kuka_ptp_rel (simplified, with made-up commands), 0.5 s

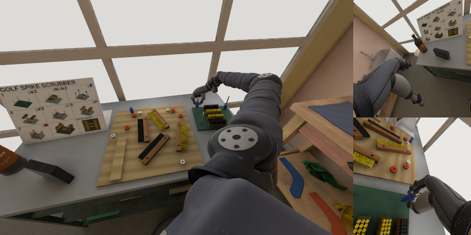R joints 63 91 -88 57 144 -56 -78, 397 -692 85, 0 0 -100, 92 39 0, 15, tips 15 31 124, 24 61 125, 6 61 125, -11 43 56, -22 42 51. L joints 4 118 36 119 110 -79 43, 401 303 462, 0 0 -100, -100 0 0, 96, tips 15 12 123, 21 -106 124, 4 -106 125, -13 -107 122, -28 -104 102. Torso joints 777. Base. Head -52 44. Camera 100 -65 604, 44 -57 -70, -79 -61 0

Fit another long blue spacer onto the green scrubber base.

R: PTP_REL {A1 -3.05, A2 -2.64, A3 -2.19, A4 -3.09, A5 5.77, A6 1.92, A7 -4.77}
R: GRIP(0.7)
L: PTP_REL {A1 -0.18, A2 0.25, A3 0.08, A4 -0.04, A5 0.07, A6 0.15, A7 0.09}
